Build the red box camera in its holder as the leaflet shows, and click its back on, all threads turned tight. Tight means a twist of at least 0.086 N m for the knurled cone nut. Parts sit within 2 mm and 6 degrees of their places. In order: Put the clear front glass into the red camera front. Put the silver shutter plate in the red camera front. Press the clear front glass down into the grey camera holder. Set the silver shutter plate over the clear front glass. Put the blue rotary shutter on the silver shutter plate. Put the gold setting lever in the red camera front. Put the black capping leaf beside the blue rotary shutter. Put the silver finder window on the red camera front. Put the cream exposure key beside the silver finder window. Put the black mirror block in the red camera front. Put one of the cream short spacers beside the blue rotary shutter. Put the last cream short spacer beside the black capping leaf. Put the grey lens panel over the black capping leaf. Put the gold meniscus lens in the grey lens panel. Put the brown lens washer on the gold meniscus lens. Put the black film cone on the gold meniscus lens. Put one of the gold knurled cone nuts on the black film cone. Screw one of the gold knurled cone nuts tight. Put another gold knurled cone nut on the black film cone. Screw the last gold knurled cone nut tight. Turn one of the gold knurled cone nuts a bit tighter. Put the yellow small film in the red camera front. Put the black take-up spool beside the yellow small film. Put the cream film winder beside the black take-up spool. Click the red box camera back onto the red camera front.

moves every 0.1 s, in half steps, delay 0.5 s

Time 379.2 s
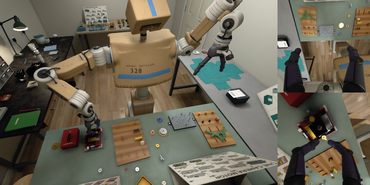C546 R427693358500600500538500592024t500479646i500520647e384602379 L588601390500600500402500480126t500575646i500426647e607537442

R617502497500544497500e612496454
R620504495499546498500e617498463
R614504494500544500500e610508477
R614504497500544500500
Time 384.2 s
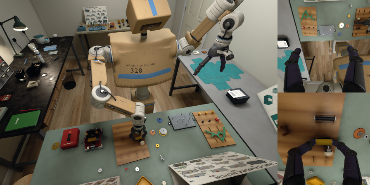C546 R496711354500600500597500526042t500471646i500529646e451615360 L589601390500600500402500480126t500575646i500426647e607537442

R498498501
hold
R495494504
R485480504
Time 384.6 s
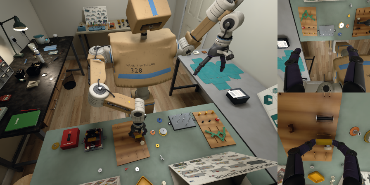C546 R496705354500600500597500526042t500471646i500529646e449610359 L589601390500600500402500480126t500575646i500426647e607536442

R471462506
R442454509500502500500e446452490
R412454513e418446492
R392470517
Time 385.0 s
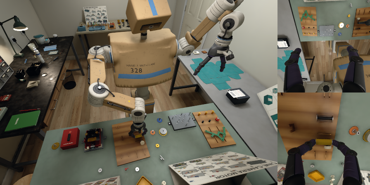C546 R496704354500600500597500526042t500471646i500529646e450609358 L589601390500600500402500480126t500575646i500426647e607537442

R383490519501502502500
R377498518501504502500
R377498518
R377498518503502500500
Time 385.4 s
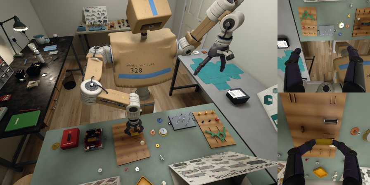C546 R488696355500600500597500525042t500471646i500529646e443604357 L589601390500600500402500480126t500575646i500426647e607536442

R379498520
R382498520500504500500e392494561
R383498519e401492571
R385498517501502502500
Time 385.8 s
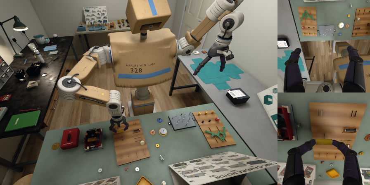C546 R464694358500600500597500523042t500471646i500529646e420600359 L588601390500600500402500480126t500575646i500426647e607536442

R393498518501502502500
R421506514
R448512509500502503500
R475508505
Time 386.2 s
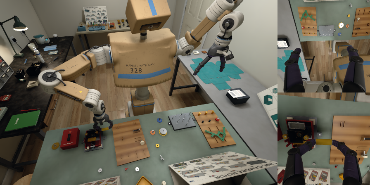C546 R438694362501600500598499522042t500471646i500529646e395599370 L588601390500600500402500480126t500575646i500426647e607537442

hold
hold
hold
hold
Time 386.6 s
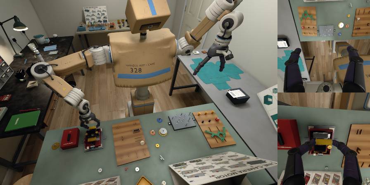C546 R418695365501600500598499521042t500471646i500529646e378600386 L588601390500600500402500480126t500575646i500426647e607537442

hold
R504498502
R507496502
R505496503
